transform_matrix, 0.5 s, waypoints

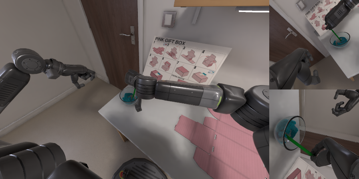R 517 207 927, 84 0 -54, 0 100 0, 0, tips 14 40 123, 22 51 125, 7 50 125, -10 43 56, -22 42 51. L 369 432 953, 8 -2 -100, -96 26 -8, 22, tips 16 -21 107, 16 -73 108, 6 -44 74, -10 -40 66, -22 -39 59. Base. Head 24 38. Camera 149 38 1270, 61 32 -73, 40 -91 -6
right matrix: -0.545 0.003 0.839 0.517 0.002 1.000 -0.002 0.207 -0.839 0.000 -0.545 0.927; gripper: 0.000; thumb: 0.014 0.040 0.123; index: 0.022 0.051 0.125; middle: 0.007 0.050 0.125; ring: -0.010 0.043 0.056; little: -0.022 0.042 0.051
left matrix: -0.258 -0.963 0.081 0.369 -0.966 0.257 -0.023 0.432 0.001 -0.084 -0.996 0.953; gripper: 0.022; thumb: 0.016 -0.021 0.107; index: 0.016 -0.073 0.108; middle: 0.006 -0.044 0.074; ring: -0.010 -0.040 0.066; little: -0.022 -0.039 0.059
base: 0.000 0.000 0.000
head: 0.418 0.670

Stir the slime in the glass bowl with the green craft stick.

right matrix: -0.543 0.001 0.840 0.517 0.001 1.000 -0.001 0.237 -0.840 0.000 -0.543 0.927; thumb: 0.015 0.066 0.111; index: 0.020 0.038 0.120; middle: 0.004 0.036 0.116; little: -0.021 0.040 0.052
left ring: -0.010 -0.040 0.065; little: -0.021 -0.039 0.059
head: 0.416 0.670
